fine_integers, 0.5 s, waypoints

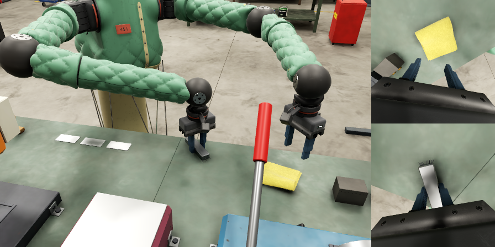R 801 -66 12, 0 0 -100, -7 -100 0, 30. L 1054 110 100, 0 0 -100, -99 11 0, 60. Camera 1492 -519 636, -72 43 -54, 52 85 -2
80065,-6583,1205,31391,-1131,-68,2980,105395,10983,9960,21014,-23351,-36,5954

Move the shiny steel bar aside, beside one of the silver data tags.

80058,-6775,2338,31366,-1201,-40,0,105502,10896,9890,22212,-22194,2,5954
